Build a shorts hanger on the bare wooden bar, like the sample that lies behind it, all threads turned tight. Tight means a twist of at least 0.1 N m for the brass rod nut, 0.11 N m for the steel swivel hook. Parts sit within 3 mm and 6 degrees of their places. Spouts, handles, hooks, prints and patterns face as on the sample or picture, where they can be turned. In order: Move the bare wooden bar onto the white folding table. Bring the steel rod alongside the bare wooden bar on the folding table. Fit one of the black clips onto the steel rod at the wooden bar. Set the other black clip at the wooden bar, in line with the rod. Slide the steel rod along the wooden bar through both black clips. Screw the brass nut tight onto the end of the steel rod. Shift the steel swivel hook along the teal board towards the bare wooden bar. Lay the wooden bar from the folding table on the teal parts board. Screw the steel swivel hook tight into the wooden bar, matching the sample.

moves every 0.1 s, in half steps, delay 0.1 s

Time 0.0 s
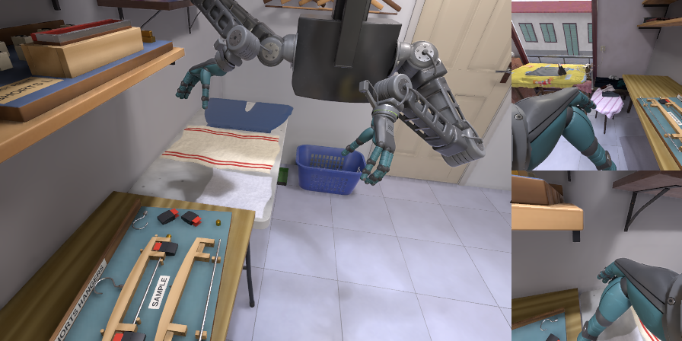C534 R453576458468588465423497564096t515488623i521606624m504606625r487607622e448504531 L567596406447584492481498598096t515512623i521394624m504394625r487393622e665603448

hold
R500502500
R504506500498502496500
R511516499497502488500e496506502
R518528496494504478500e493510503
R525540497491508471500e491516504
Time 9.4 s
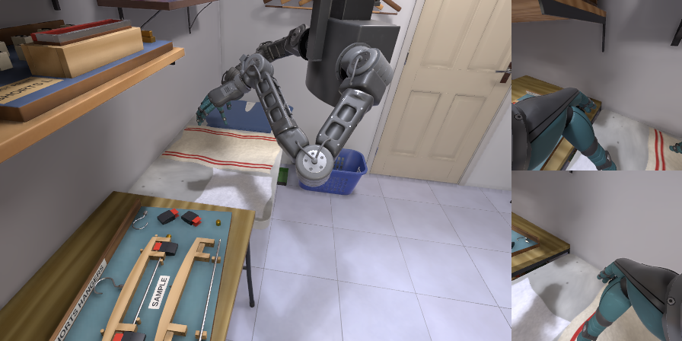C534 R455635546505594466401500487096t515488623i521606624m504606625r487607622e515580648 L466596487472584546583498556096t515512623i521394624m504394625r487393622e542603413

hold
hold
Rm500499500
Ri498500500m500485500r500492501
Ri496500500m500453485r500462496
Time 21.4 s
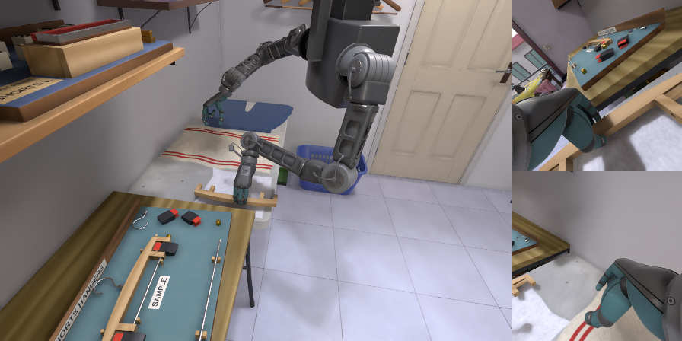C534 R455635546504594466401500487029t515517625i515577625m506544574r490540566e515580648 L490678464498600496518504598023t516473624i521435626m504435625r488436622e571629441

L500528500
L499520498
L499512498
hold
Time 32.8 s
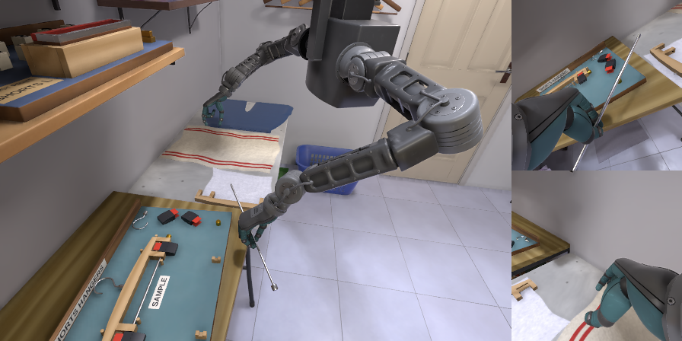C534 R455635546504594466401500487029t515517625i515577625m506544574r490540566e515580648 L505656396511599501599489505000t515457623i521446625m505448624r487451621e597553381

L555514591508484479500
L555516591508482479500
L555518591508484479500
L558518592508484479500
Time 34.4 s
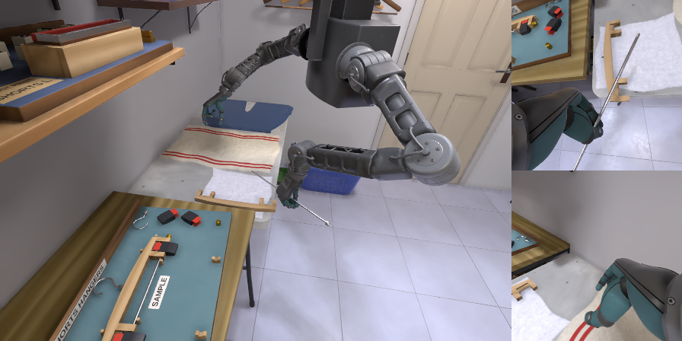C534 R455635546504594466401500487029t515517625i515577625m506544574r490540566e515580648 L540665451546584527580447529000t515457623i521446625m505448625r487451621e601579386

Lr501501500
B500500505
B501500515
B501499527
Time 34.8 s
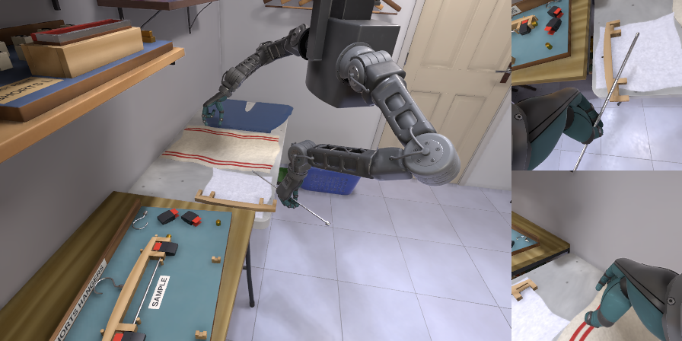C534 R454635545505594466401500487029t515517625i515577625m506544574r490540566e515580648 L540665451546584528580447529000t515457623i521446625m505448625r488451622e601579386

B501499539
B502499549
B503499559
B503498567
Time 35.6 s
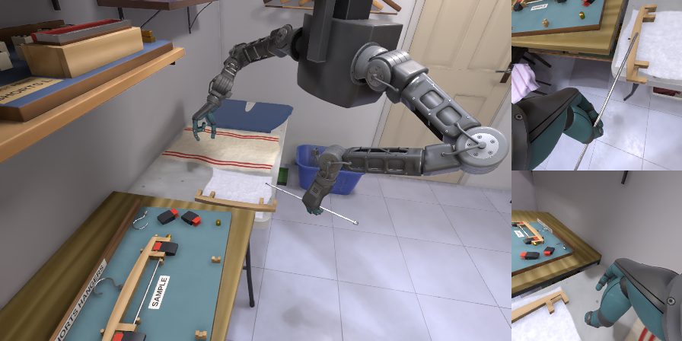C534 R452635508514594469410500457029t515517625i515577625m506544574r490540566e478580624 L562665444536584540567447552000t516457623i521446625m505448625r488451622e639579400

B503497583
B503497581
B502497577
B502497572
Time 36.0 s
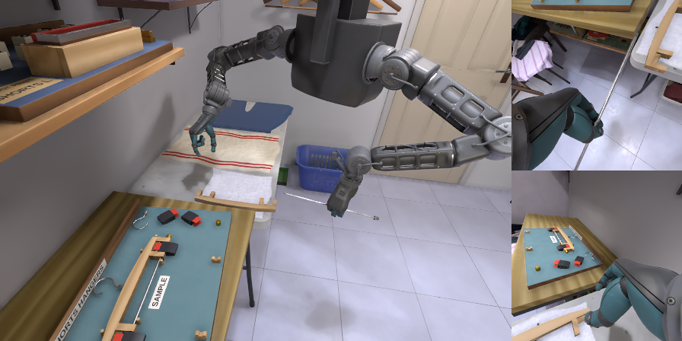C534 R457635479521594474422500437029t515517625i515577625m506544574r490540566e456580598 L579665443525584548553447566000t515457624i521446625m505448625r488451622e665579419

B502497564
B501498555
B501498546
B501499535
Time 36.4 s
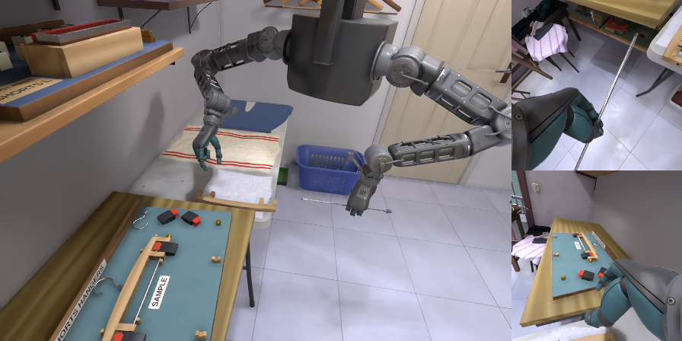C534 R467635457526594478436500423029t515517625i515577625m506544574r490540566e441580571 L594665446515584552539447575000t515457624i521446625m505448625r488451622e684579441

B500499523
B500500511
L501500502
hold
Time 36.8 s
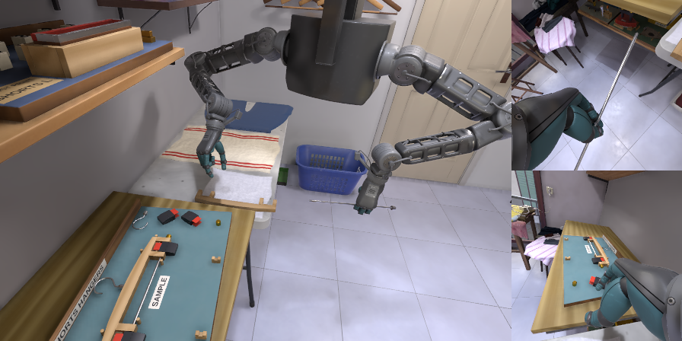C534 R471635451527594480441500419029t515517625i515577625m506544574r490540566e439580565 L598665448512584552534447578000t515457624i521446625m505448625r488451622e687579446

hold
hold
hold
hold
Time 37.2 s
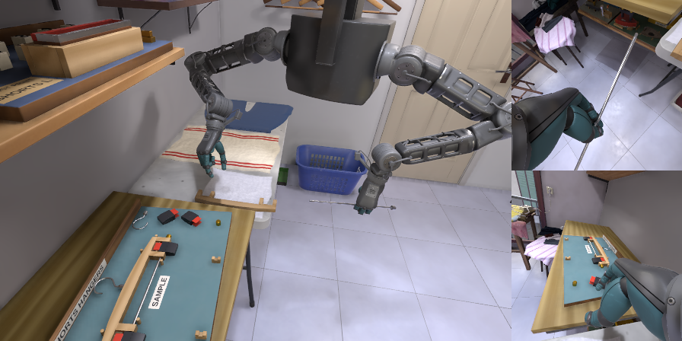C534 R471635451527594480441500419029t515517625i515577625m506544574r490540566e439580566 L598665447512584552534447577000t515457624i521446625m505448625r488451622e687579446

R496500495 L498500501
R491500491 L499502503502502499500
R483500481499500498500 L495506504504504498500
R475500474498498496500 L494510505503506497500
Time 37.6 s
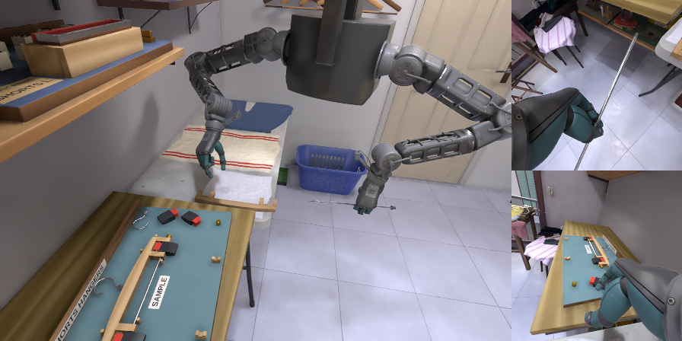C534 R470635450527594480441500419029t515517625i515577625m506544574r490540566e439580565 L598665447513584553535446577000t515457624i521446625m505448625r488451622e687580447

R465504466498498496500 L492514510505506496500
R459510459497498497500 L491518513505508496500
R456518456497498497500 L489520514506510495500
R459524457497498497500 L485522516508512494500
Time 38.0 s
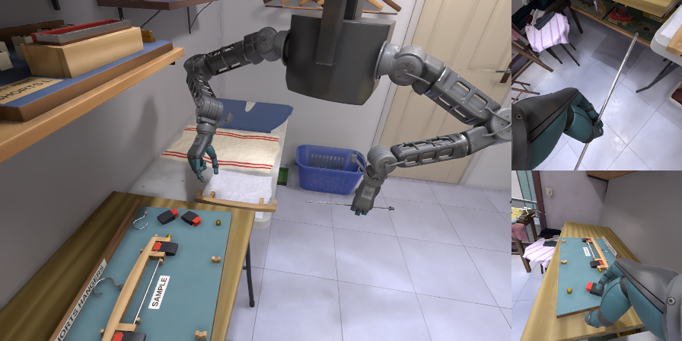C534 R463636442530593479442500418029t515517625i515577625m506544574r490540566e439583560 L597668450518582555537443573000t515457624i521446625m505448625r488451622e684587448

R457528458498498496500 L486524517509512491500
R459534459498498496500 L486526517509514491500
R462538460497498497500 L486526517508514494500
R464542464497498497500 L484526518508512494500
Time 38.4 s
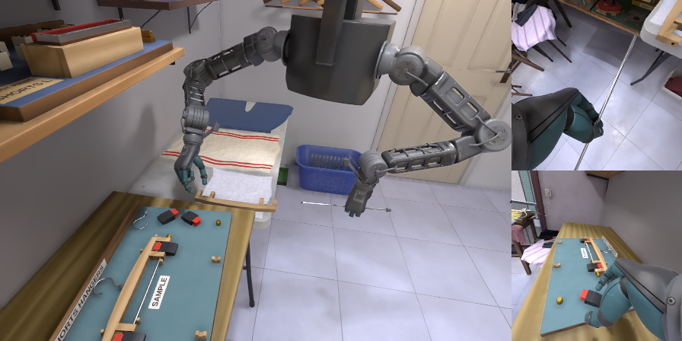C534 R454642434533592478444501417029t515517625i515577625m506544574r490540566e441587554 L594673453527577558540436566000t515457624i521446625m505448625r488451622e678597449

R468544468 L484524518507512492500
R472544473497500499500 L484526518509512491500
R479542479497500499500 L486526517508512494500
R487536486 L486524517508512494500
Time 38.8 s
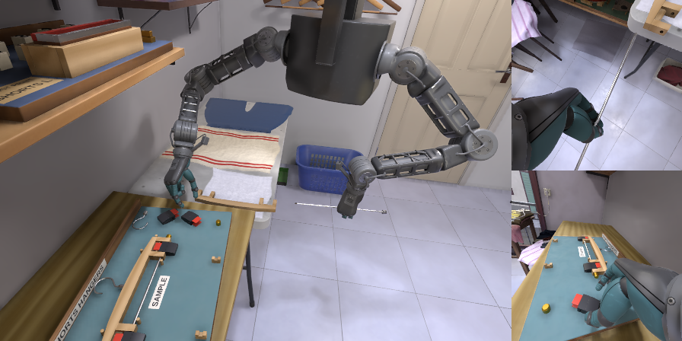C534 R449650428535591477444500417029t515517625i515577625m506544574r490540566e442591549 L591678457535572560542431559000t515457624i521446625m505448625r488451622e673603450

R492526493 L488522517508512494500
R497518497500500500500 L489518514506510495500
L492514510505508496500
L493512508503506497500
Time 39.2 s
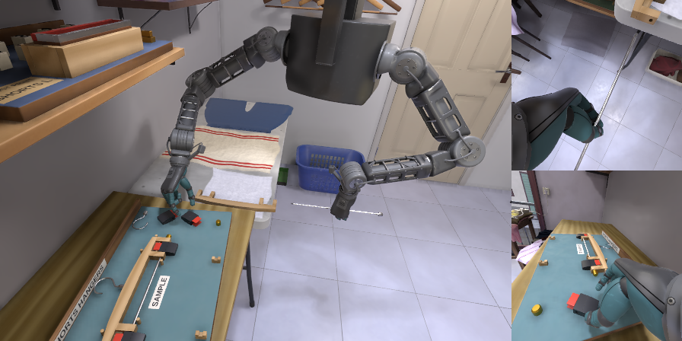C534 R447656426535591477445500417029t515517625i515577625m506544574r490540566e443593547 L589682461543567560544426551000t515457624i521446625m505448625r488451622e667609451

L495508504504504498500
L496504502502502499500
hold
hold
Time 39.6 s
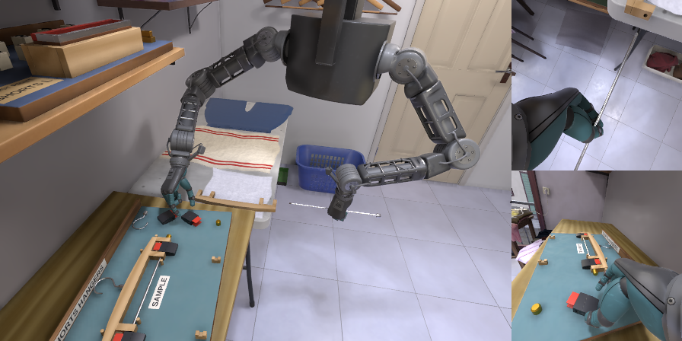C534 R447656426535591477445500417029t515517625i515577625m506544574r490540566e443593547 L588684462546565561544424548000t515457624i521446625m505448625r488451622e665610451

L501500502
hold
L500500500
hold
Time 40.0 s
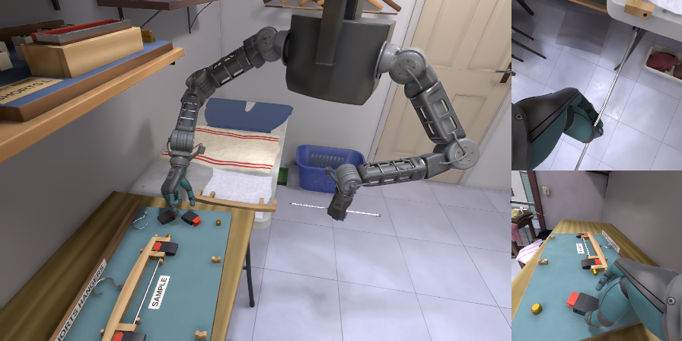C534 R447656426535591477445500417029t515517625i515577625m506544574r490540566e443593547 L588684462546565561544424548000t515457624i521446625m505448625r488451622e665610451

R500502500
R500506500
R500512500
R500518500
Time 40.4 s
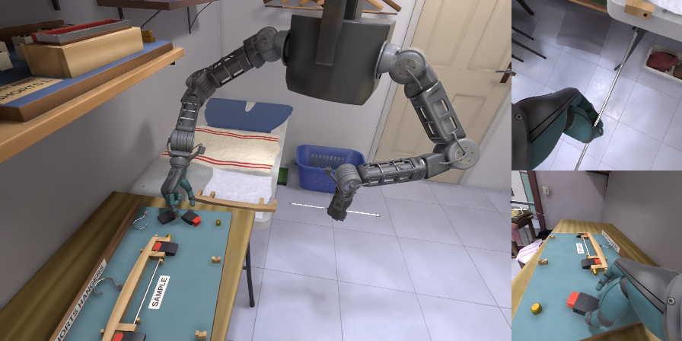C534 R447657426535591477444500417029t515517625i515577625m506544574r490540566e444594547 L588684462546565561544424548000t515457624i521446625m505448625r488451622e665610451

R500524500
R500526500e502504495
R500522500
R498514501
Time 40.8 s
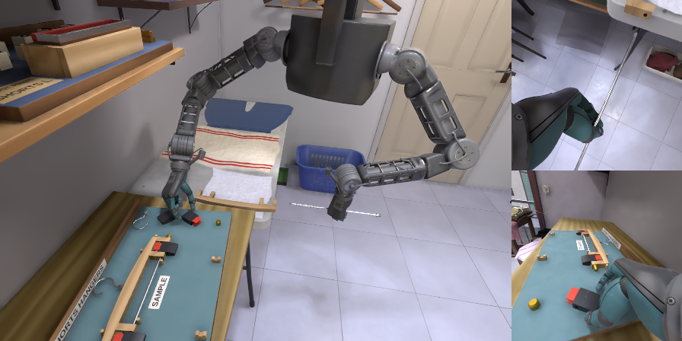C534 R447661426535591477445500417029t515517625i515577625m506544574r490540566e444595546 L588684462546565560544424548000t515457624i521446625m505448625r488451622e665610451

R498510501
R500504500
hold
hold
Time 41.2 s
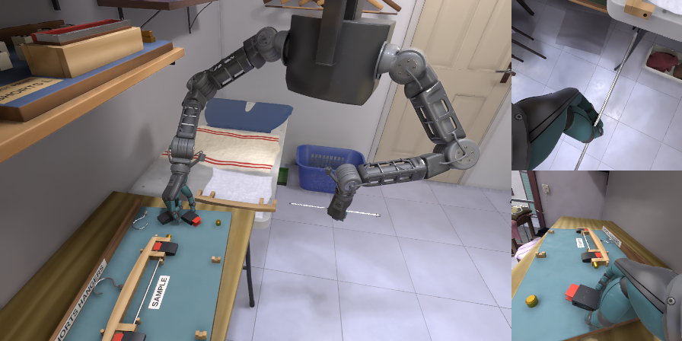C534 R447663426535591477445500417029t515516625i515577625m506544574r490540566e445595545 L588684462546565561544424548000t515457624i521446625m505448625r488451622e665610451

Rt500506500i500495500
hold
Rt500506500i500495500
Rt500505500i500495500
Rt500505500i500495500
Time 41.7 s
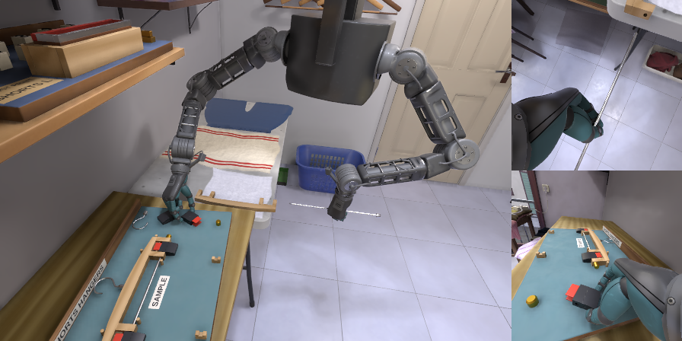C534 R447663426535591477445500417020t515522625i515572625m506544574r490540566e445595545 L588684462546565561544424548000t515457624i521446625m505448625r488451622e665610451

Rt500501500i500499500
Rt500505499i501495499m500500499r500500499 L500500500
Rt500510498i501491498m500500497r500500497
Rt501512497i502489497
Rm500500497r500500497
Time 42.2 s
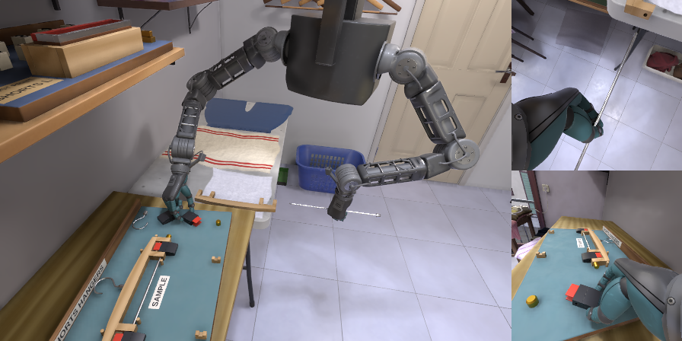C534 R447663426535591477445500417018t515524625i515571625m506544572r490541564e445595545 L588684462546565561544424548000t515457624i521446625m505448625r488451622e665610451

Rt501512497i501488498m500500497r500500497
Rm500500497
Rt500508499i500491499m500500497r500500497
Rt501506499i501493499m500500497
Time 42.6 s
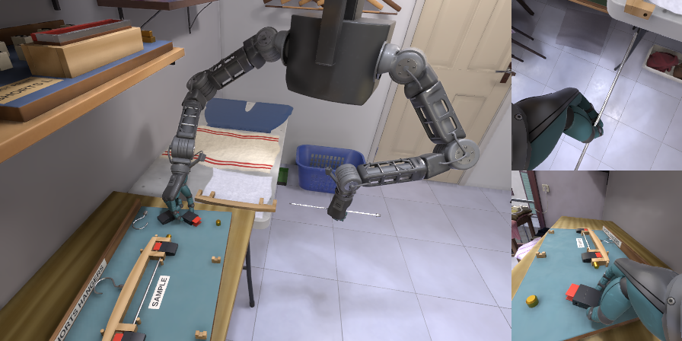C534 R447663426535591477444500417018t515525624i515571625m506544569r490541561e445595545 L588684462546565561544424548000t515457624i521446625m505448625r488451622e665610451

R500496500t500505499i501494499m500500497r500501498
R500486500m500500499
R506474504500502500500r500501500
R514464511501506502500m500500501
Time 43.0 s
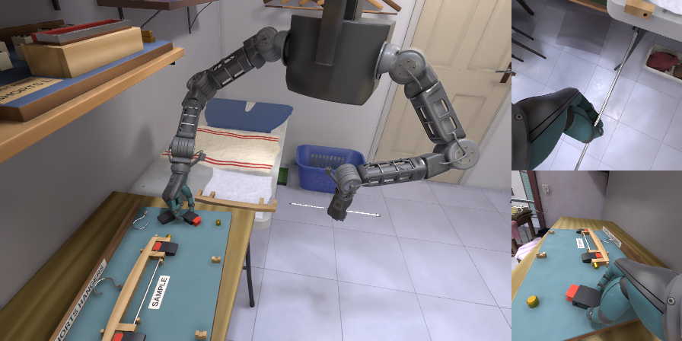C534 R447662426535591476444500417019t515523624i515571626m507544566r490542559e444595546 L588684462546565561544424548000t515457624i521446625m505448625r488451622e665610451

R531464525503514501500
R551466538503522503500
R570476552506528504500
R584488563507534506500t501507499i501493499
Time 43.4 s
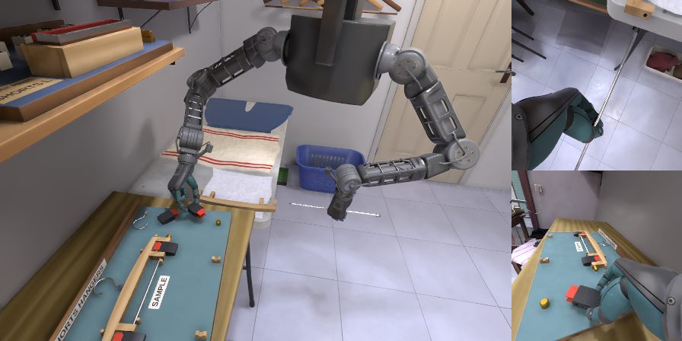C534 R454655432531592474435500424019t515523624i515571626m507544566r490542559e445595554 L588684462546565561544424548000t515457624i521446625m505448625r488451622e665610451

R591498569507540506500t501509498i501492498m500500499r500500499e525530530
R593504570507542506500t501510498i501491498m500501498e531538521
R594508567507540506500t501511498i501490498r500501498e539548509
R594512567509540505500t501512498i501489498m500501498e549556502
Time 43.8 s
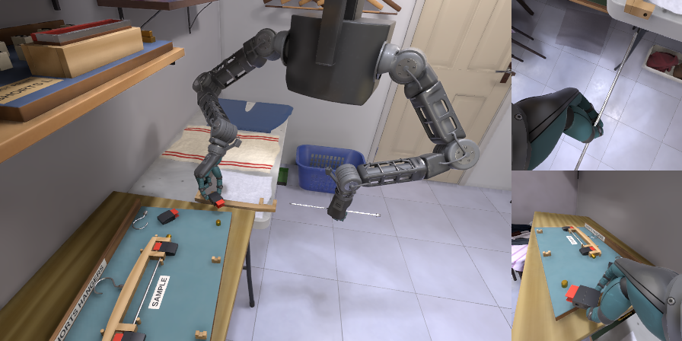C534 R472654446519594472417500445019t515524624i515570625m507545565r490542558e451603559 L588684462546565561544424548000t515457624i521446625m505448625r488451622e665610451

R594518567509540505500i501488497r500501498e557562496
R594522567511540504500e565562492
R594528567510538502500m500500499e573564491
R594530567510538502500e580562492
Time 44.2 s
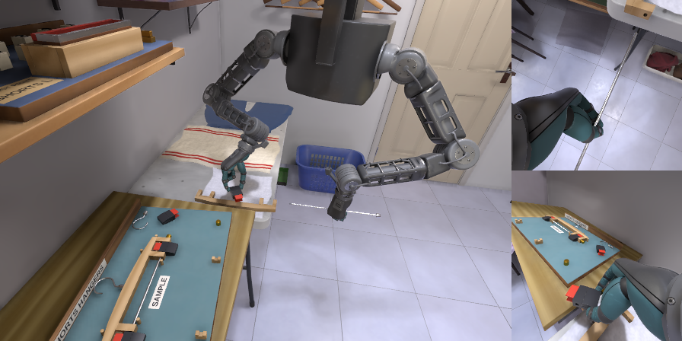C534 R487657458510596472406500467019t515524625i515570625m507545563r490543556e460612558 L588684462546565561544424548000t515457624i521446625m505448625r488451622e665610451

R592532568512538501500e584558492
R592532566512540501500e588550495
R585536560509536500500e598546508
R575542554507532501500e615540531
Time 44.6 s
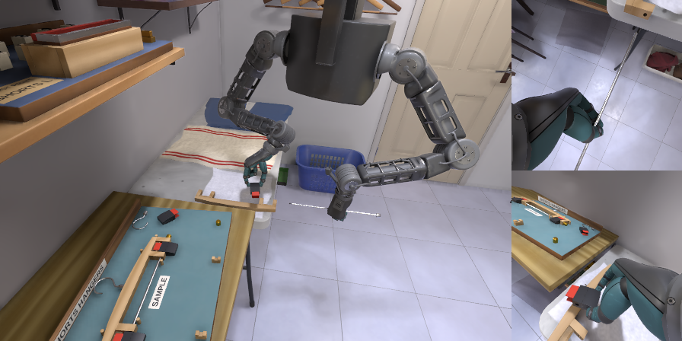C534 R508663473501598478400500498019t515524625i514570625m507545563r490543556e482625558 L588684462546565561544424548000t515457624i521446625m505448625r488451622e665610451

R560548545506526499500t501509498i501492499e611528541
R544548533506520499500t501506498i501495499m500500501r500500501e592514537
R525542517t501506499m500499502r500499502e563506526
R510532508502504499500m500499503e537502518
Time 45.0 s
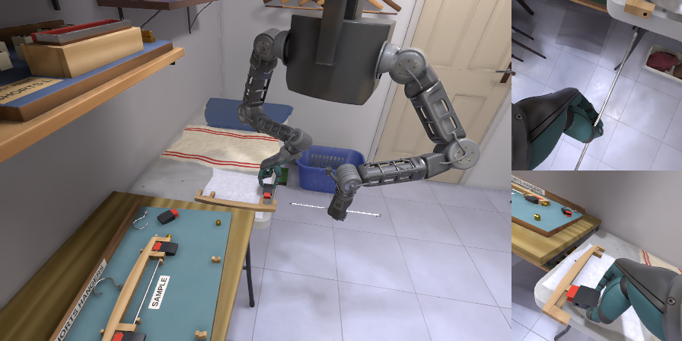C534 R519673481498598482401500515019t515524624i515571625m507545563r490543556e501629565 L588684462546565561544424548000t515457624i521446625m505448625r488451622e665610451

R502522504t500506499r500499502e518500511
hold
hold
hold
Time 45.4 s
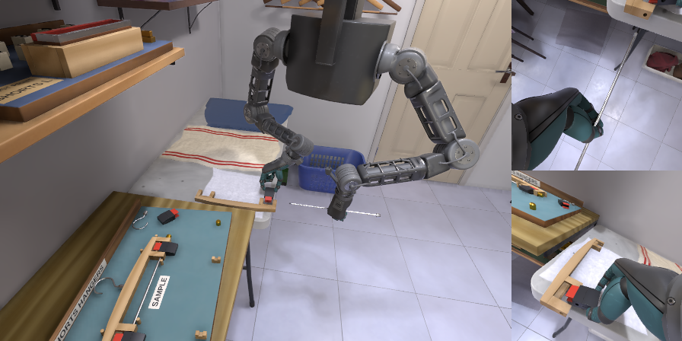C534 R520677482498598483401501516019t515524625i515571625m507544566r490542558e503629567 L588684462546565561544424548000t515457624i521446625m505448625r488451622e665610451

hold
R502504499496500502500e507500506
R502510499491500504500e514498516
R502516499486500504500e518496525
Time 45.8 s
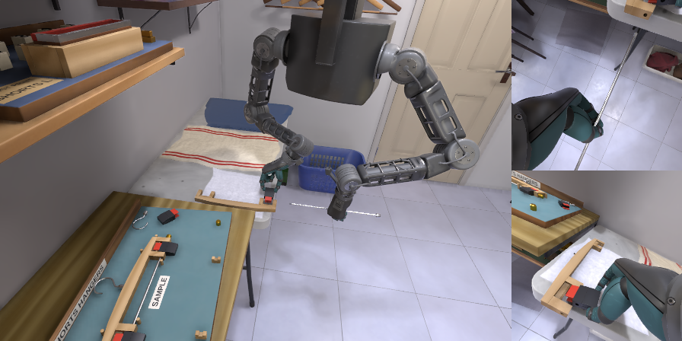C534 R520677482497598480401500516019t515524625i515571625m507544566r490542559e504629568 L588684462546565560544424548000t515457624i521446625m505448625r488451622e665610451

R499520498482500504500e509494524
R499518498480500505500e499494518
R498516496478500506500
R500514496477500504500
